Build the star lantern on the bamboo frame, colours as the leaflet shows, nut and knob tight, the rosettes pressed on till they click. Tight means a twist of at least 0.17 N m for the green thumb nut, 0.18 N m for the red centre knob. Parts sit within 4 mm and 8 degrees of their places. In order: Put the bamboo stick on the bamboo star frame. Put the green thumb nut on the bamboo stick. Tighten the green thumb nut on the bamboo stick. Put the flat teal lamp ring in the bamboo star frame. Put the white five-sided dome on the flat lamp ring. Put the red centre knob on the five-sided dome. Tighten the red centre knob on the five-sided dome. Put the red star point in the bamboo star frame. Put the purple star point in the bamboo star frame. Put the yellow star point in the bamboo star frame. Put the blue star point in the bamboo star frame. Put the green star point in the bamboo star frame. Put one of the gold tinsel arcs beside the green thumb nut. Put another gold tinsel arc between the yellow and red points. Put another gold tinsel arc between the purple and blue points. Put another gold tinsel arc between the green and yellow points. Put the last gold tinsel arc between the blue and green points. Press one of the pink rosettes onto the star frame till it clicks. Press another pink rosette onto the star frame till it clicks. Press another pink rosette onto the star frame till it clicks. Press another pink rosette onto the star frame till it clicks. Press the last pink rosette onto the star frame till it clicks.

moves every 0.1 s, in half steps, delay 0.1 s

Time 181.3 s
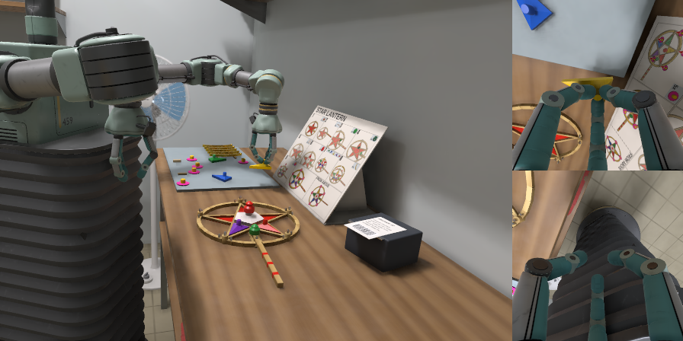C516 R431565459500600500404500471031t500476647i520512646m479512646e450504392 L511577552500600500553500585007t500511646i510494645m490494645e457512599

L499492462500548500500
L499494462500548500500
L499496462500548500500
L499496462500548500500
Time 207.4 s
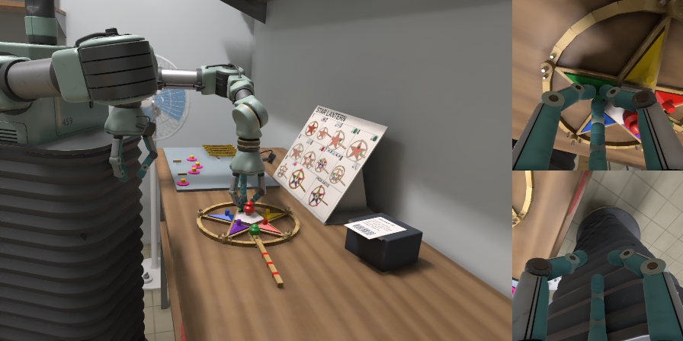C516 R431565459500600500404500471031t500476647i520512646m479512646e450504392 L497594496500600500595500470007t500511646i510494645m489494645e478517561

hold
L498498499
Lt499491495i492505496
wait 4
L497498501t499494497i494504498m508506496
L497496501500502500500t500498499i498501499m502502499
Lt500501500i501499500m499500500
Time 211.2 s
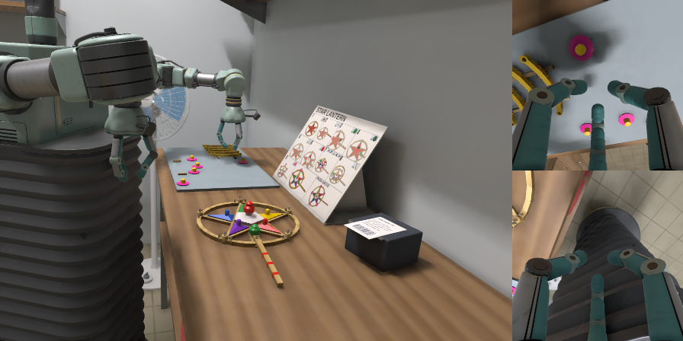C516 R431565459500600500404500471031t500476647i520512646m479512646e449504392 L480580617500600499550499413031t500523646i521488646m479488647e410520627

L483520597502518501500e496508500
L487528565503512499500e501508498
L492528538503508499500e501502498
L495520515e505502498
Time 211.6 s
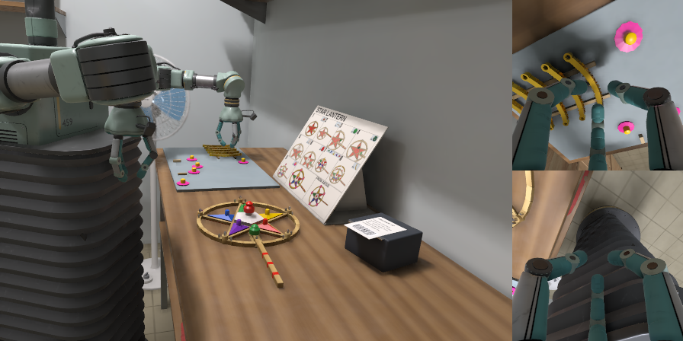C516 R431565459500600500404500471031t500476647i520512646m479512646e449505392 L477584635500600499540500408031t500523646i521488646m479488647e407522628

hold
hold
hold
hold
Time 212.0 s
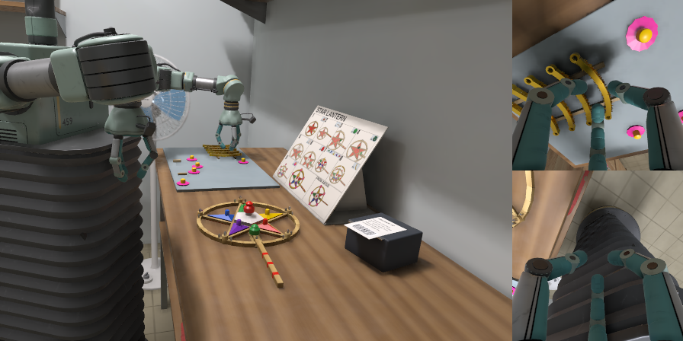C516 R431565459500600500404500471031t500476647i520512646m479512646e449505392 L477587638500600500539500408031t500523646i521488646m479488647e407523628

L496512498i498501499m502501499
L496528498t500496499i494503498m507504498
L496542498500502500500t500499500i499500500m502501500
L498538499t500496499i495503498m506503498
L498526499t500500501i500500501m501500500
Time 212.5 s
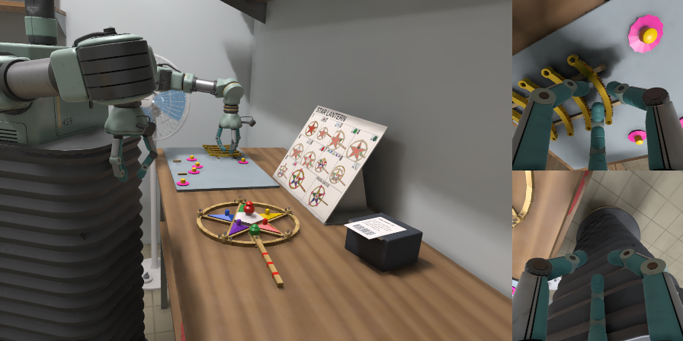C516 R431565459500600500404500471031t500476647i520512646m479512646e449504392 L477591638500600500538500408025t500521646i518490645m483491645e407523628

Lt500496499i495503498m505503498
Lt500501501i502499502m497498502
L496496498
hold
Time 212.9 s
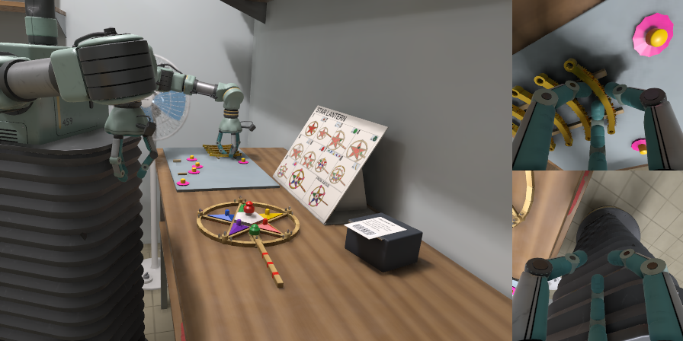C516 R431565459500600500404500471031t500476647i520512646m479512646e449504392 L477594638500600500538500407019t500519646i515491645m486492645e408522628

Lt500497500i499501501m503502500
Lt500495500i497501501
Li497502501m504503500
Lt500496500i496502500m504502500
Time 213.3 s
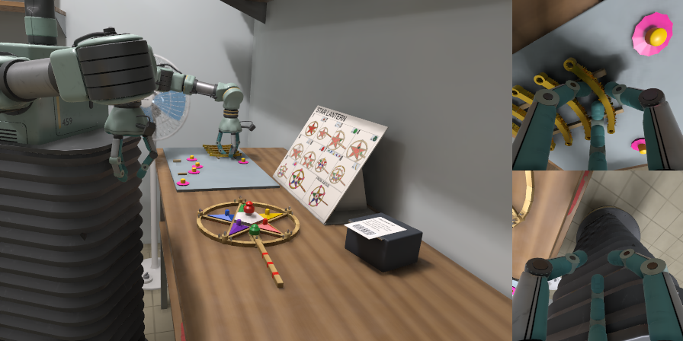C516 R431565459500600500404500471031t500476647i520512646m479512646e449504392 L477594638500600500538500407019t500518646i515491646m485491646e408523628

Lt500499499i498501499m501501499
Lt500496498i495503497m505503497
Lt500493497i492505495m508505495
Lt500493497
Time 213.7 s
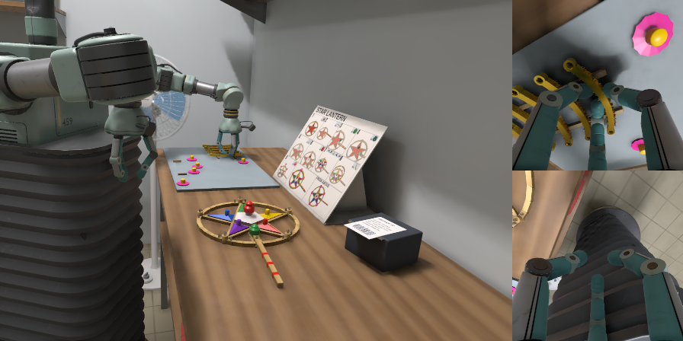C516 R431565459500600500404500471031t500476647i520512646m479512646e449504392 L477594638500600500538500407014t500516646i512492646m488492646e408523628

Lt500493497i494505497
L496494498
L496490498m503504498
L497480496
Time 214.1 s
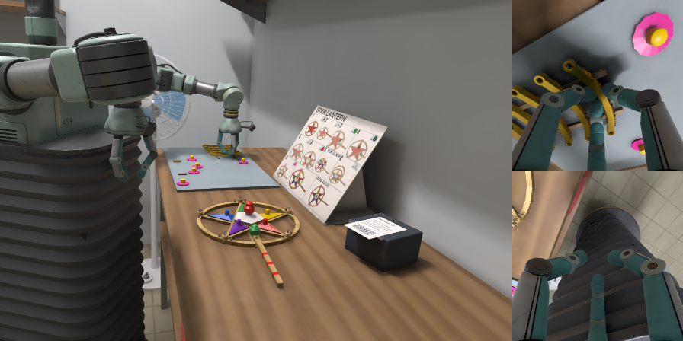C516 R431565459500600500404500471031t500476647i520512646m479512646e449504392 L477594638500600500538500407007t500515646i507494644m492494644e408523628

L498468495
L501450480
L504436462
L512434428498500499500
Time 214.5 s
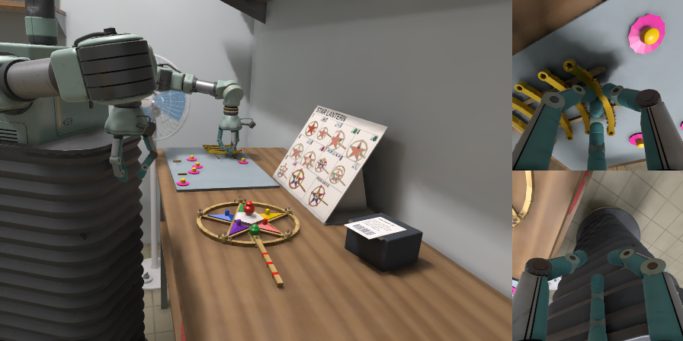C516 R431565459500600500404500471031t500476647i520512646m479512646e449504392 L477590637500600500538500407007t500515646i507494644m492494644e407523628

L516444396
L521462374498502499500
L522478363497502501500
L521490361496502500500
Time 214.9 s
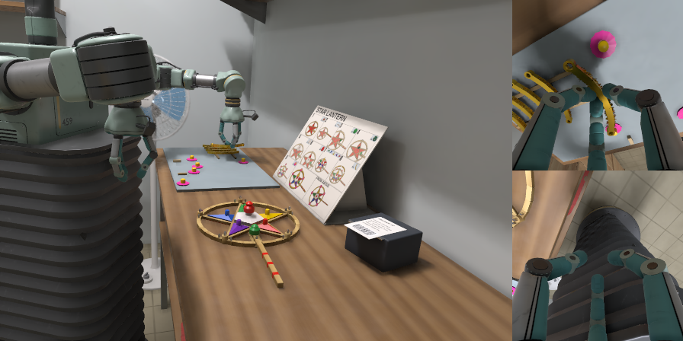C516 R431565459500600500404500471031t500476647i520512646m479512646e449504392 L480581622501600500538500407007t500515646i507494644m492494644e409521627

L522494359496502500500
L521496361496502498500
L522496359496502498500t500491496i495505496m505505497
L522496359496502498500t500493497i496505497m504504498e582468465
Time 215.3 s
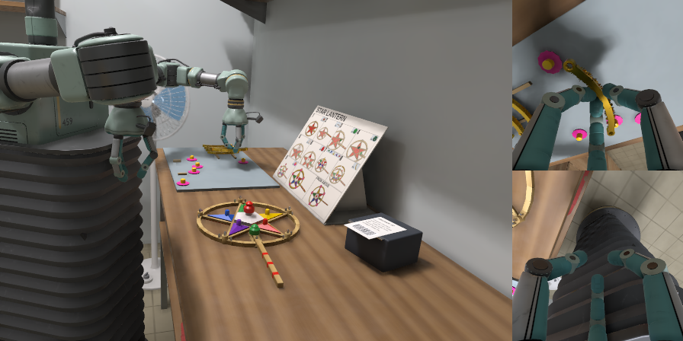C516 R431565459500600500404500471031t500476647i520512646m479512646e449504392 L484580599501600498536498407007t500515646i507494644m492494644e417517625

L524496360t500492496i495505496m505505497e587464461
L523496361496502498500t500493497i497504498m504504498
L521496361t500491496i495505497m505505497
L521498361496502500500t500493497i497504498m503504498
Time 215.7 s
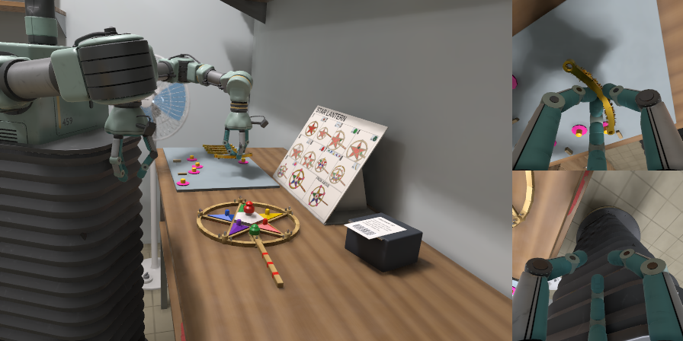C516 R431565459500600500404500471031t500476647i520512646m479512646e449504392 L488580575501600497535497407006t500515646i506494644m493494644e431512619

L522496359
L524498360496502498500
L522496359496502498500
L521496361
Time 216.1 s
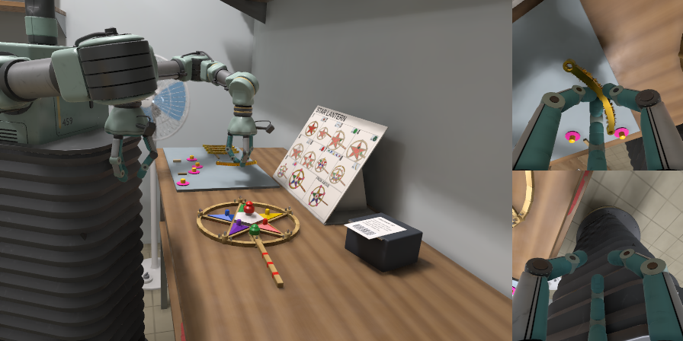C516 R431565459500600500404500471031t500476647i520512646m479512646e449504392 L492580551501600496535496406006t500515646i507494644m493494644e448509608

L521496361496502498500
L523496361496502498500
L524498360496502498500e576494388
L523498361496502498500e570500387
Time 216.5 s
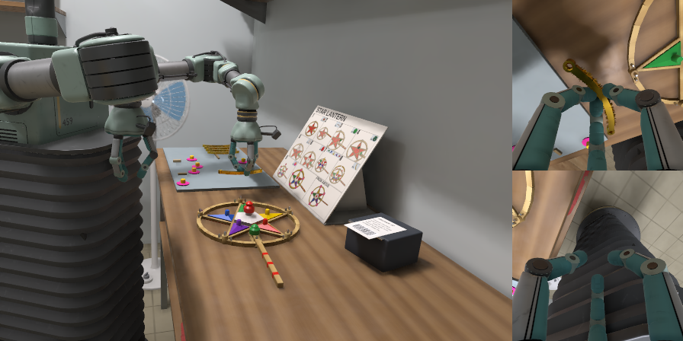C516 R431565459500600500404500471031t500476647i520512646m479512646e450504392 L496580528502600494533494406006t500515646i507494644m493494644e462508592

L521496361e563502384
L521496361496502498500e556506380
L521498361496502498500
L521498361496502498500
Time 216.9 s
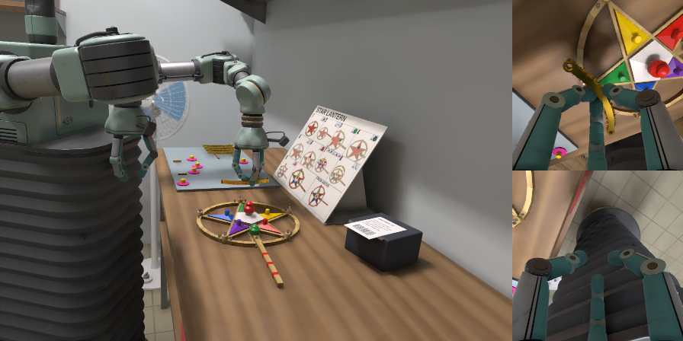C516 R431564459500600500404500471031t500476647i520512646m479512646e450504392 L500580504502600493532492406006t500515646i507494644m493494644e473508573

L521496361496502498500
L523496361
L523498361496502498500
L522506363
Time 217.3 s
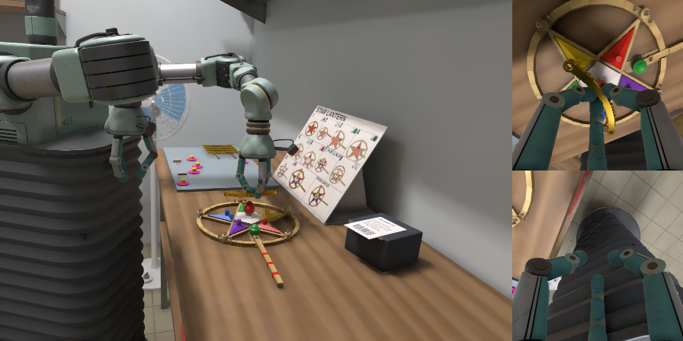C516 R431565459500600500404500471031t500476647i520512646m479512646e450504392 L504580481502600491531491405006t500515646i507494644m493494644e479509551

L521516369496502498500t500491496i495505497m505505497
L516536392i494506496m506506496
L511550420497502496500t500490495i493506495m507506495
L506554456
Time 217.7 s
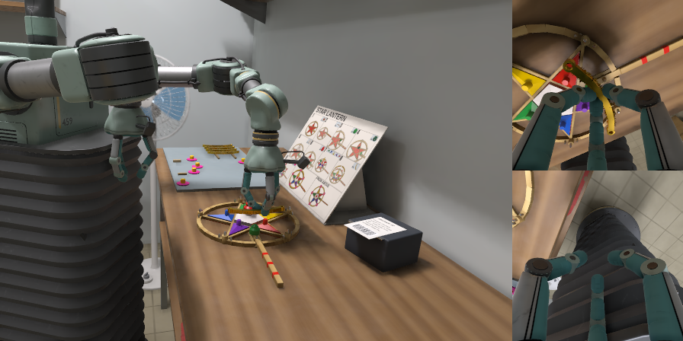C516 R431565459500600500404500471031t500476647i520512646m479512646e450504392 L508583458502599490530490405006t500515646i506494644m493494644e480512528

L503546481
L500528496t500493497i498504498m502503498
hold
hold
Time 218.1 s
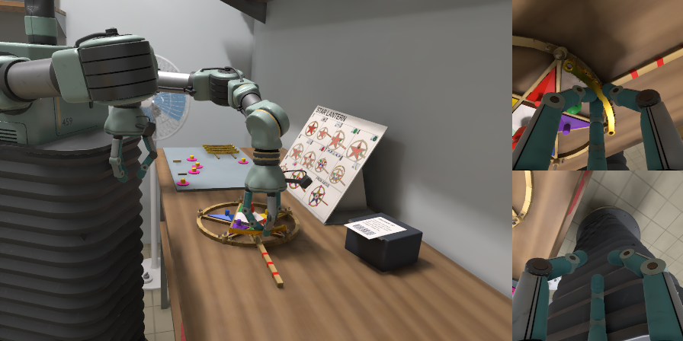C516 R431565459500600500404500471031t500476647i520512646m479512646e450504392 L509592452503599489530489405006t500515646i506494644m493494643e479518522

L497498501
hold
hold
L498500504501500503500
L498504504
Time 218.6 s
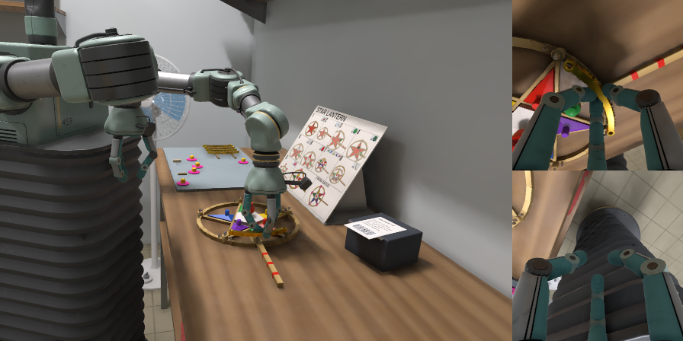C516 R431565459500600500404500471031t500476647i520512646m479512646e450504392 L509592452504599489530489405006t500515646i507494644m493494643e479519522

L498508504
L499510502501500503500
L499510502
L497510501
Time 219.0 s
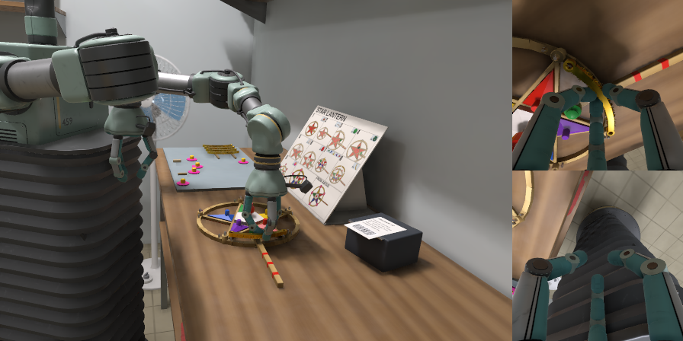C516 R431565459500600500404500471031t500476647i520512646m479512646e450504392 L509594452502599490530490405006t500515646i507494644m493494643e479520521

L497508501
L497508501
L499508502
L499510502
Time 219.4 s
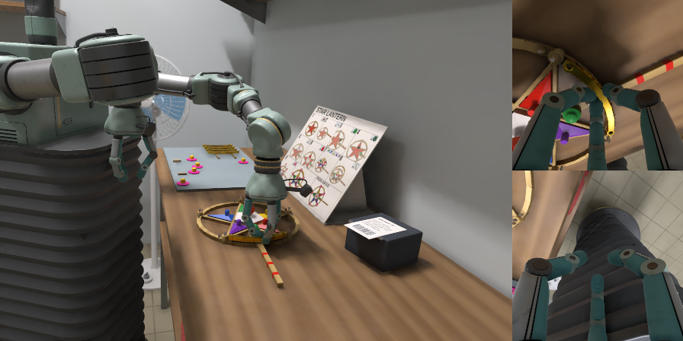C516 R431565459500600500404500471031t500476647i520512646m479512646e450504392 L509596452501599490530490405006t500515646i506494644m493494643e479521521

hold
L497504501
Lt500491496i496505497m505505497
Li495506497m506506497
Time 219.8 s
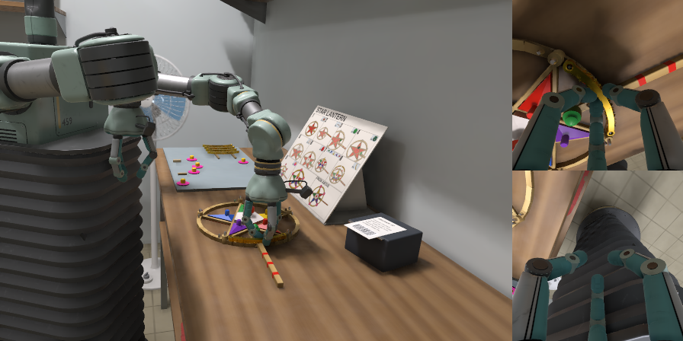C516 R431565459500600500404500471031t500476647i520512646m479512646e450504392 L510596452502599490530490405006t500515646i506494643m493494643e479522520

L497498501t500490495i494506496m507506496
hold
hold
hold
hold
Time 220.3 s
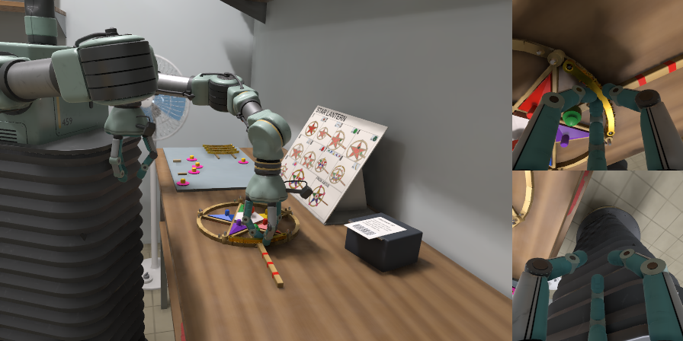C516 R431565459500600500404500471031t500476647i520512646m479512646e450504392 L510596452501599490530490405005t500515646i506494643m493494643e479522520

hold
Lt500491496i495505497m505505497
Lt500498498i502501500m498501500
L496496500t500506500i511496503m490496502
L497494501t500509500i514494503m486494503
L497484501t500509501i516494504m485494504
L498470504t500504501m487495503
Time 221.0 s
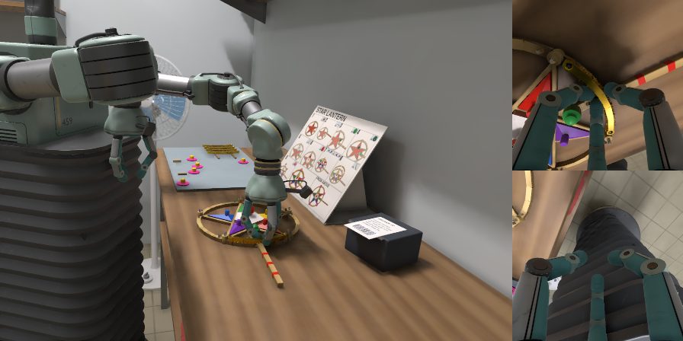C516 R431565459500600500404500471031t500476647i520512646m479512646e450504392 L509596452501599490530490405017t500520646i512491644m488491644e479522520

L495448511i504499501m490496502
L494430526i499500500m499499500
L486424558i499500500m503501500
L479432590502500501500i499500500
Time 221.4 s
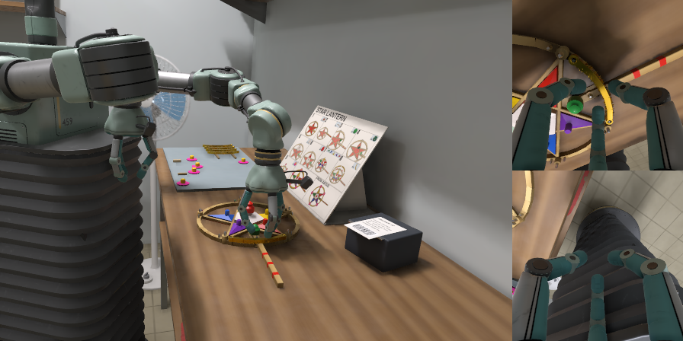C516 R431565459500600500404500471031t500476647i520512646m479512646e450504392 L509590453502599490530490405035t500524647i522488647m475487647e479517523

L475450617
L472470631504500502500
L471486638
L469494637
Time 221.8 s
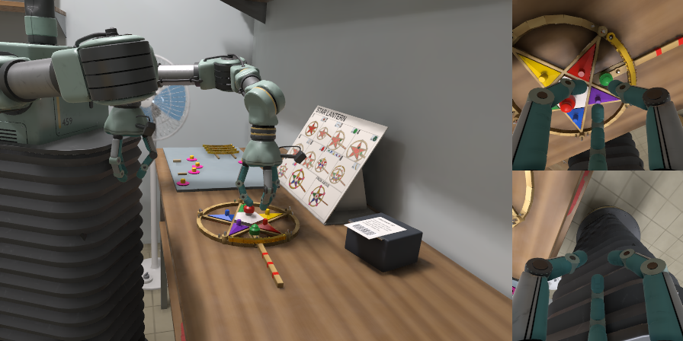C516 R431565459500600500404500471031t500476647i520512646m479512646e450504392 L506580470502600491530491405032t500524647i521488647m479488647e480509541

L470498635502500501500
L470498635
L470498635504500502500
L470496635
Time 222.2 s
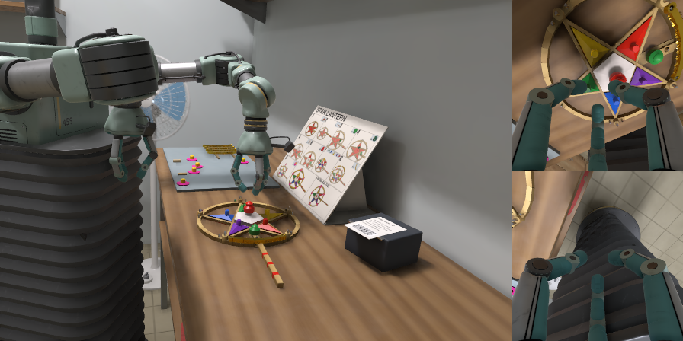C516 R431565459500600500404500471031t500476647i520512646m479512646e450504392 L501580494502600491530491405032t500524647i521488647m479488647e476508564

L470498635504500502500
L472498636
L470498635504500500500
L470496635
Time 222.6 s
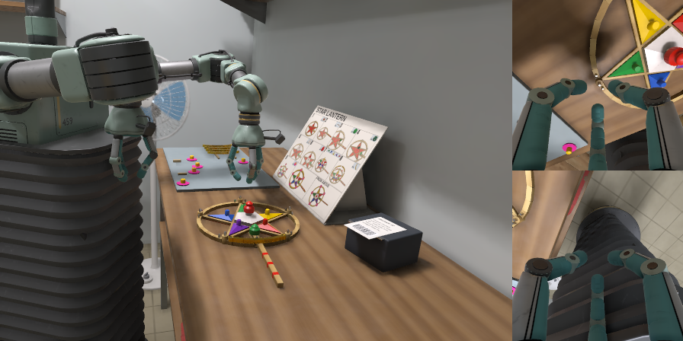C516 R431565459500600500404500471031t500476647i520512646m479512646e450504392 L497580517501600493530493405032t500524647i521488647m479488647e467507584

L470496635
L471496633
L471498633504500502500
L471498633
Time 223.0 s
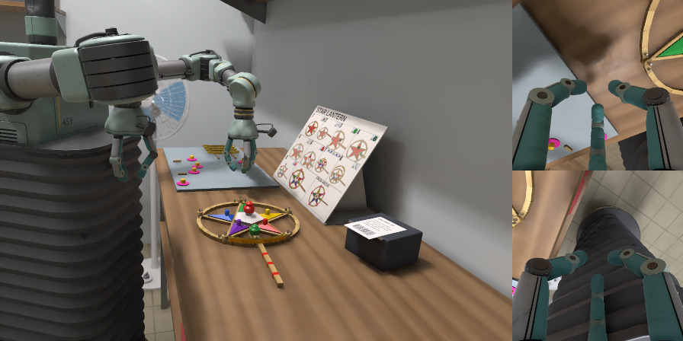C516 R431565459500600500404500471031t500476647i520512646m479512646e450504392 L492580540501600494530494405032t500524647i521488647m479488647e454508602

L471498633
L470496635504500500500
L470496635
L470496635
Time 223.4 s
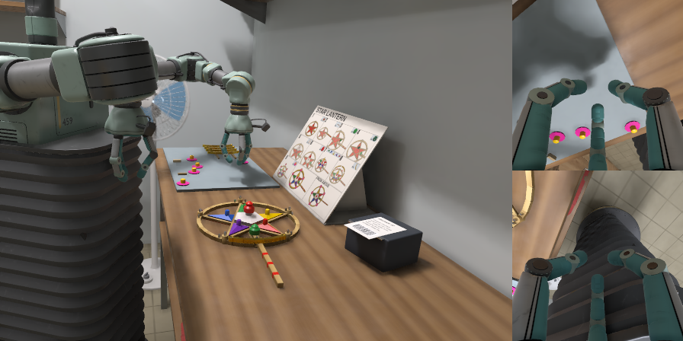C516 R431565459500600500404500471031t500476647i520512646m479512646e449504392 L488580563501600495530495405032t500524647i521488647m479488647e438511615

L471498633
L469498632504500502500
L471498633
L471496633504500500500
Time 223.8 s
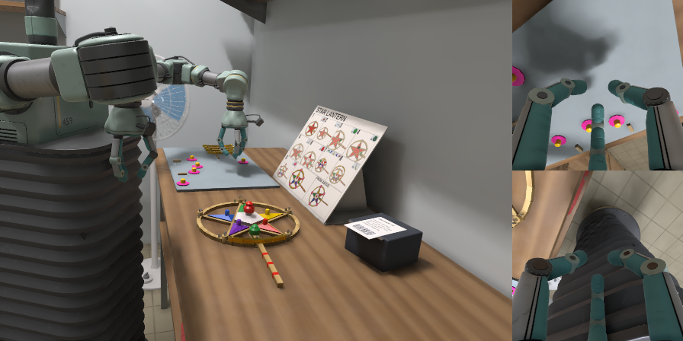C516 R431565459500600500404500471031t500476647i520512646m479512646e449504392 L483580586501600496530496405032t500524647i521488647m479488647e421516624

L471496633
L471496633504500500500
L470498635
L470498635e464518504
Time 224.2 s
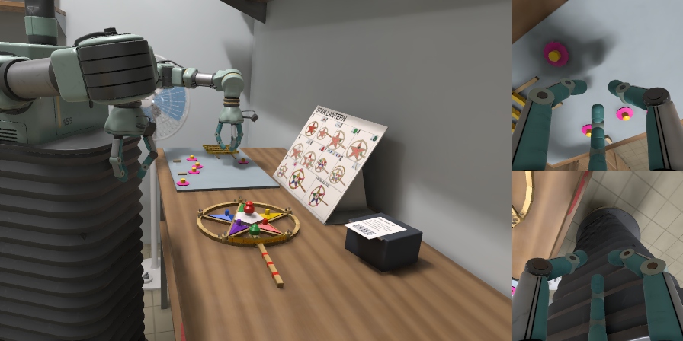C516 R431565459500600500404500471031t500476647i520512646m479512646e449504392 L479580609501600497530497405032t500524647i521488647m479488647e409520627

L470498635504500500500e471518504
L470500631
L474510614
L477520594
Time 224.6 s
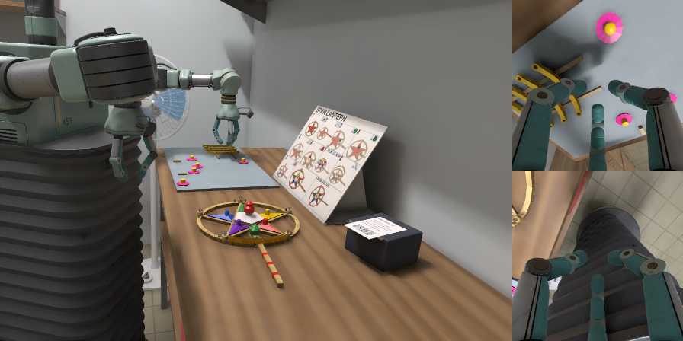C516 R431564459500600500404500471031t500476647i520512646m479512646e449504392 L474580633500600499530499405032t500524647i521488647m479488647e403523628

L485530562
L489530535
L496522513
hold
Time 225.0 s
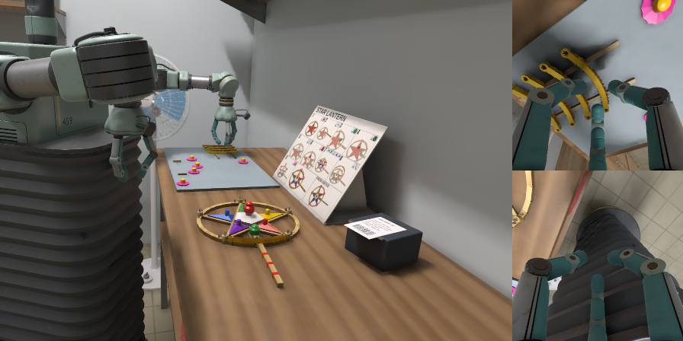C516 R431565459500600500404500471031t500476647i520512646m479512646e449504392 L471585646500600499530499405032t500524647i521488647m479488647e403523628

hold
hold
L496512498t500497500i498501500m502501500
L496528498t500496498i496503498m505503498
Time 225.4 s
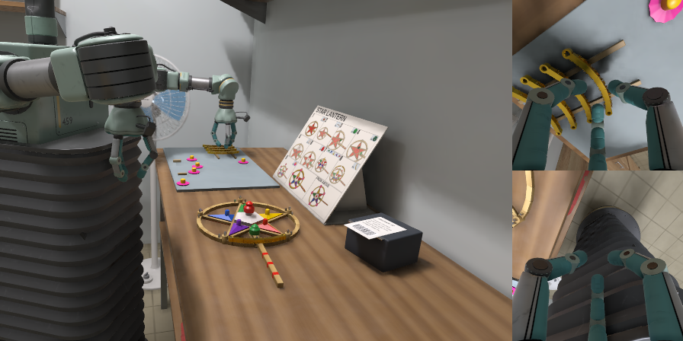C516 R431565459500600500404500471031t500476647i520512646m479512646e449504392 L472587646500600500530500405032t500524647i521488647m479488647e403523628

L496540498502502501500t500498500i498501500m502501500
L496538498
L496526498
hold
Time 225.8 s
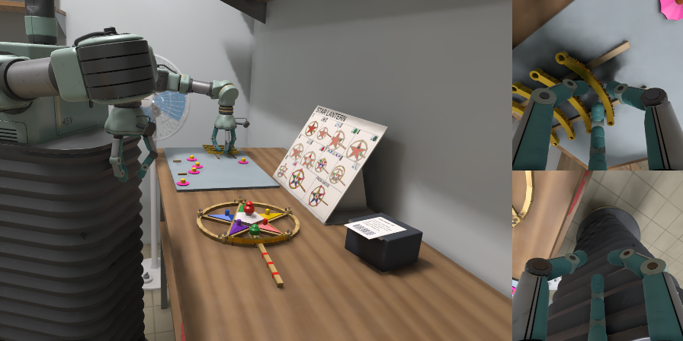C516 R431565459500600500404500471031t500476647i520512646m479512646e449504392 L471593646500600500529500404027t500521647i519489646m481489647e404523628

hold
hold
Lt500495500i496502500m504502500
Lt500494500m505503500
Lt500494500i496503500m505503500
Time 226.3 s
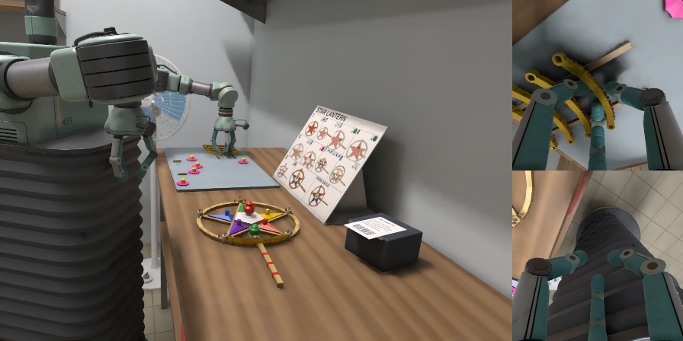C516 R431565459500600500404500471031t500476647i520512646m479512646e449504392 L471594646500600500529500404023t500519647i517490647m483490647e404524628

Lt500495500i496503500m505503500
Lt500499500i496503500
Lt500496498i496503498m505503497
Lt500492496i491505495m509506494
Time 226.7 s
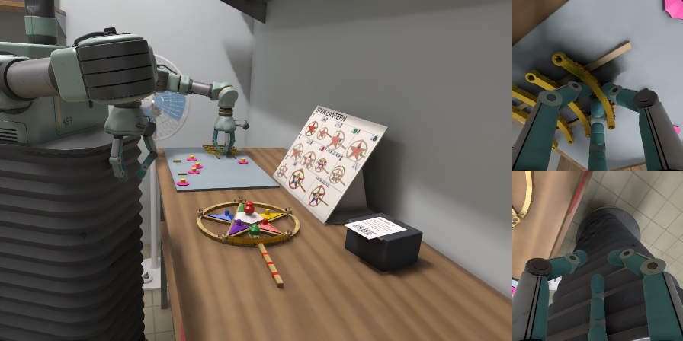C516 R431565459500600500404500471031t500476647i520512646m479512646e449504392 L471594646500600500529500404014t500516647i513492647m488492647e404524628

Lt500490495i490506493m511507493
Lt500490495i491506494
L498494499t500489494i495506496m506506496
L498490499t500488494m506507496
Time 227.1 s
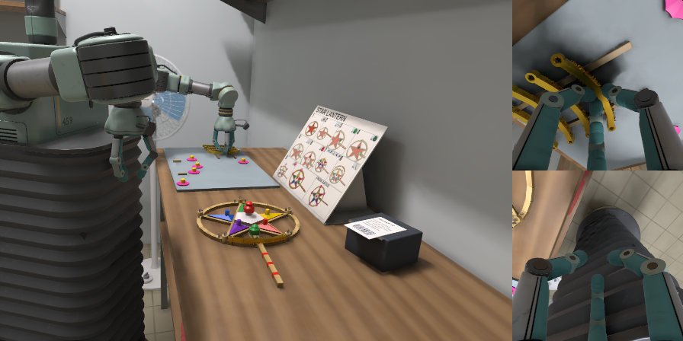C516 R431565459500600500404500471031t500476647i520512646m479512646e449504392 L471594646500600500529500404006t500514646i507494643m494494644e404524628

L499480497t500489495i493506496m507507495
L498468495500498500500
L503448481500496500500
L509434464500492500500
